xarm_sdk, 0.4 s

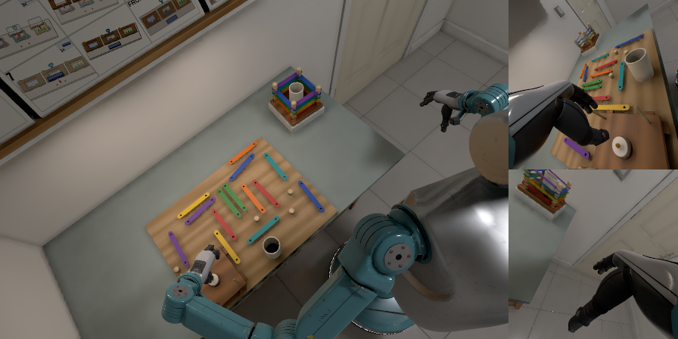R 414 -227 169, 0 0 -100, 100 0 0, 96, tips 15 -12 123, 21 106 124, 4 106 125. L 195 640 132, 3 -1 -100, -88 47 -3, 47, tips 15 -16 124, 21 -78 126, 4 -78 125. Base. Camera -4 452 1070, 45 -4 -89, -31 -94 -12
right.set_servo_cartesian([414.0, -227.4, 168.7, -179.9, 0.0, 90.0])
right.set_gripper_position(850)
right.move_thumb(15.0, -11.9, 123.1)
right.move_index(21.2, 105.6, 124.3)
right.move_middle(4.1, 106.2, 125.3)
left.set_servo_cartesian([194.8, 640.1, 132.4, -178.1, 0.3, -118.0])
left.set_gripper_position(415)
left.move_thumb(15.0, -15.9, 124.4)
left.move_index(21.4, -77.9, 125.7)
left.move_middle(4.3, -77.6, 125.1)
base.move(0.0, 0.0, 0.0)

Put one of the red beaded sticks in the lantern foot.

right.set_servo_cartesian([414.2, -227.4, 168.7, -180.0, 0.0, 90.0])
left.set_servo_cartesian([256.6, 561.9, 150.8, -178.1, 0.2, -130.5])
left.set_gripper_position(414)
left.move_thumb(15.1, -15.6, 124.4)
left.move_index(21.4, -78.0, 125.7)
left.move_middle(4.3, -77.7, 125.0)
